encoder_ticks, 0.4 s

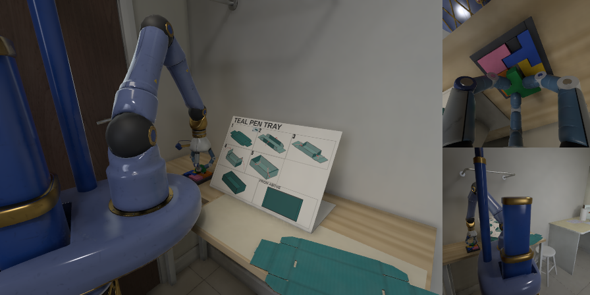R joints -53 36 -13 117 16 29 -17, 366 274 38, 1 0 -100, 71 71 1, 21, tips 0 -18 132, 18 9 133, -15 8 133. Torso joints 492. Base. Camera -27 -556 439, 49 81 -32, 85 -52 -3
1444,2455,1895,3374,2232,2378,1853,21,0,-18,132,18,9,133,-15,8,133,492,0,0,2048

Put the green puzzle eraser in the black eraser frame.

1443,2461,1896,3368,2233,2380,1855,6,0,-15,130,13,7,130,-9,5,129,492,0,0,2048
